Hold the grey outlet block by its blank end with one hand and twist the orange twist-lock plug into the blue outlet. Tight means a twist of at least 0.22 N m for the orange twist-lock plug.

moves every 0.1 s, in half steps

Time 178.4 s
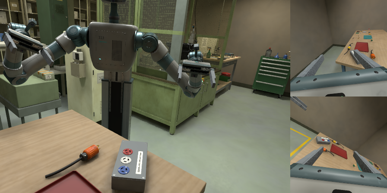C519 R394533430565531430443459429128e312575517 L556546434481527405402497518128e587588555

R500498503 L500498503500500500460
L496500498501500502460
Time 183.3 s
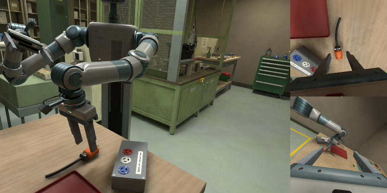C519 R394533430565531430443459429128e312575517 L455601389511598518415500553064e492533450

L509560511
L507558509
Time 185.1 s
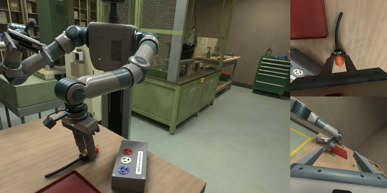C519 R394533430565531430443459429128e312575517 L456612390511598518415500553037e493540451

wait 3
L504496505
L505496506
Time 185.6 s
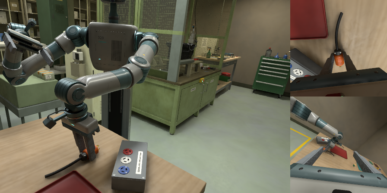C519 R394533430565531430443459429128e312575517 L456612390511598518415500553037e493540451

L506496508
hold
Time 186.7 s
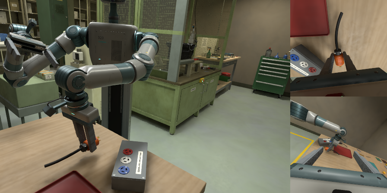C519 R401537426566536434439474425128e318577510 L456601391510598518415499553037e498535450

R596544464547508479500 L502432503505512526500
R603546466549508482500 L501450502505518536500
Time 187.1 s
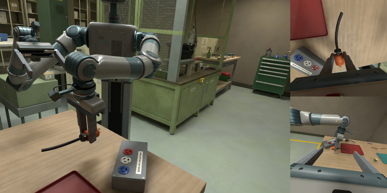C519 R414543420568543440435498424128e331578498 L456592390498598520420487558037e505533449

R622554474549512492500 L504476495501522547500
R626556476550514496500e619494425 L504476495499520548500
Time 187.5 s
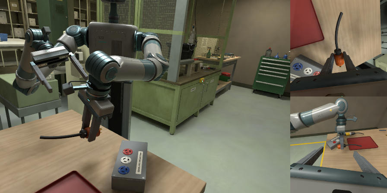C519 R433552415566555449430521431128e349578486 L456589389476594523433467567037e513535449

R636562486544520511500e635480436 L511478489491516550500
R634562487539524515500 L515478486488514550500
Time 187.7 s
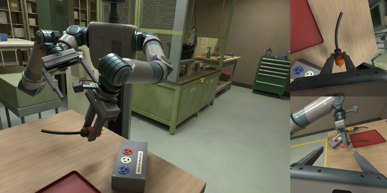C519 R443557414563562454427529438128e359576481 L457587388465591523441460570037e518537450

R631564490536528520500 L516480485484512548500
R628564492531530524500 L519478483479510549500e547544519
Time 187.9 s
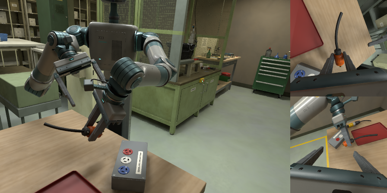C519 R456564412556572459421533449128e370574476 L458586386451585521452454575037e523540451

R624564493524534527500e619444454 L523480480478508547500e546544520
R619564491515536529500e602426452 L526480478475506547500
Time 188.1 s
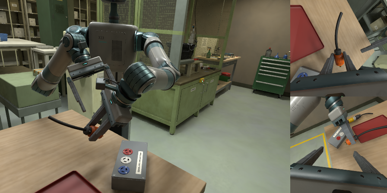C519 R467569411548579461415531458128e380571473 L460584385441579518460452578037e527543453

R610562488508540529500e593414453 L530482474474502545500
R599560487500542530500e592408459 L535482473470500543500
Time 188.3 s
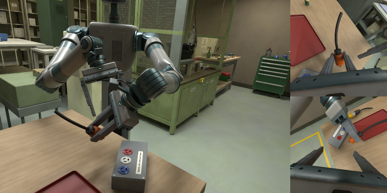C519 R476574410537584459408525468128e388564469 L462583382432572514467453582037e531547455

R588556483492542529500e594406465 L539484472467498543500
R578554480485540527500e599412474 L544484471465496540500
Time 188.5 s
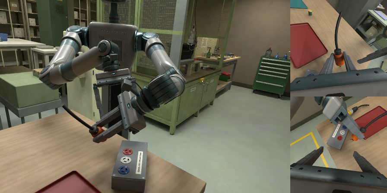C519 R484579409524586455404517479128e395557466 L465582380424564508472456586037e536551457

R568550477478538524500e599420484 L548488471464494538500
R559548475476536521500e599428494 L552488470461490535500
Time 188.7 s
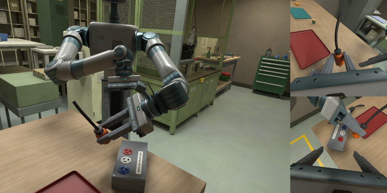C519 R489583407516586451401510487128e403550464 L468581378419558503475460588037e539555460

R546552472477530516500e586438500 L557490469460488533500
R532554470480522510500e568452503 L564490468459486529500
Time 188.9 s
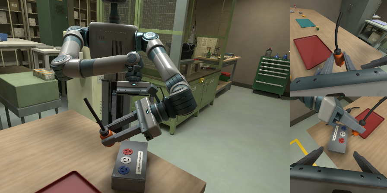C519 R494588405503582443400502498128e411545464 L473581375412548493476469592037e543559463

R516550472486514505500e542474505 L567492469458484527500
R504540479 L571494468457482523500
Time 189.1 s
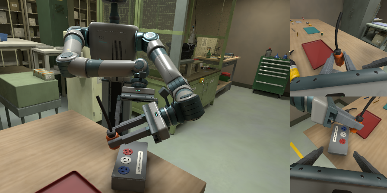C519 R496592403499580440400500502128e415542464 L477580373410541487476475594037e546563467

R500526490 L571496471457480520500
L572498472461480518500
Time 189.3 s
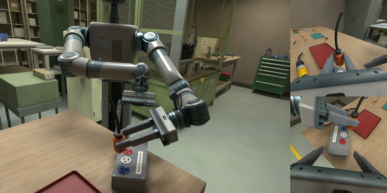C519 R497595401497579439400500504128e416542464 L483580370408533479472484595037e549567470

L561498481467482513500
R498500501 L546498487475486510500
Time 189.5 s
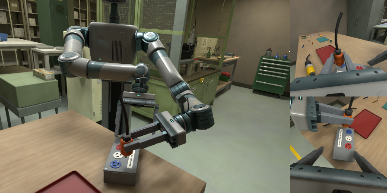C519 R497596400497579439400500504128e416542464 L490580367408525469467495594037e551570473

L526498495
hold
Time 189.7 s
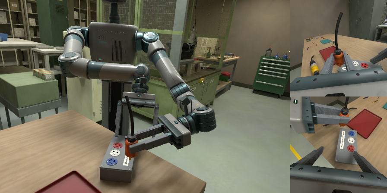C519 R497596400497579439400500504128e416542464 L492580366409522465464498593037e552572475

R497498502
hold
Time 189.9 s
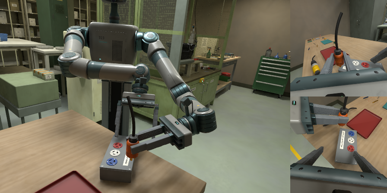C519 R497596400497579439400500504128e416542464 L493580366409520464463500593037e552572475

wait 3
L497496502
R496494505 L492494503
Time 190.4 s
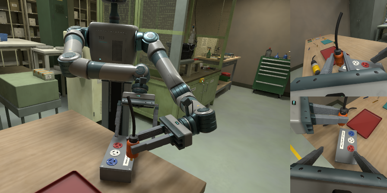C519 R497596400497579439400500504128e416542464 L493580366409520464463500593037e552572475

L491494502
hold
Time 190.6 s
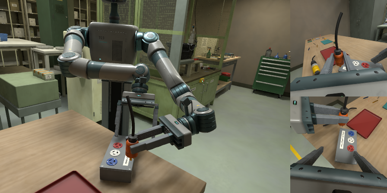C519 R496596400497579439400500504128e416542464 L493580366409520464463500593037e552572475

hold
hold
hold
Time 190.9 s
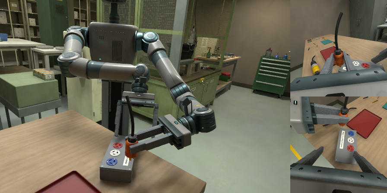C519 R496596401497579439400500504128e416542464 L492580365409520464463500593037e551572475

R486498511503500500500
R472498522507502499500
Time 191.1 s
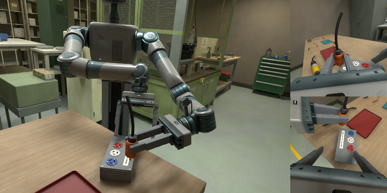C519 R496596401497579439400500504128e415542464 L493580365409520464463500593037e551572475

R454502535512504499500
R445510543514504499500
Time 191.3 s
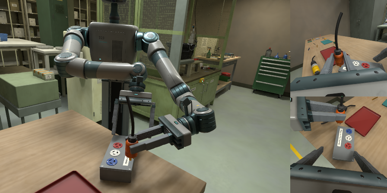C519 R493596403497581441400500505128e412543463 L492580365409520464463500593037e551572475

R452528532
R466548518507502499500
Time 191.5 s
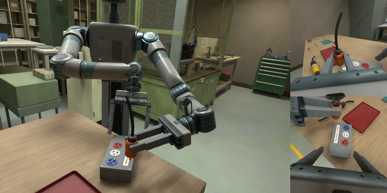C519 R488598406497583444400500506128e408544463 L492580365409520464463500593037e551572475

R481560502
R491562492503502500500
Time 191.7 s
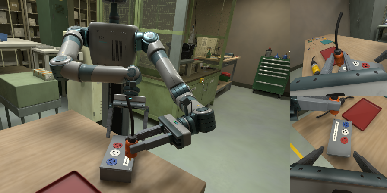C519 R487603406497583445400500507128e407547463 L492580365409520464463500593037e551572475

R496550488
R497534490
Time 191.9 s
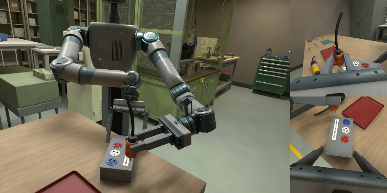C519 R487608405496584446400500507128e407549464 L493580365409520464463500593037e551572475

R497518492
hold
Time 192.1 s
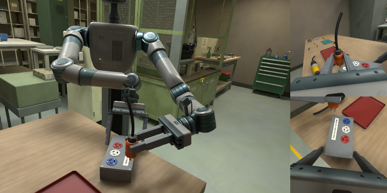C519 R487609404496584446400500507128e407550464 L493580365409520464463500593037e551572475

hold
R498498501500500500460
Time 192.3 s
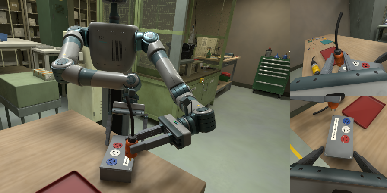C519 R487610404496584446400500507126e407550465 L492580365409520464463500593037e551572475

R500498503500500500460
R500498503500500500460
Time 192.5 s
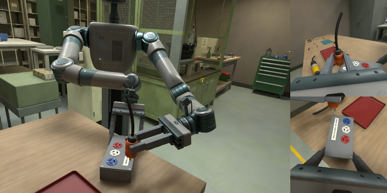C519 R487610404496584446400500507100e408550465 L492580365409520464463500593037e551572475

R498498504500500500490
R498498504500498500490
R498498504500498500490
hold
hold
R498498501500500500500
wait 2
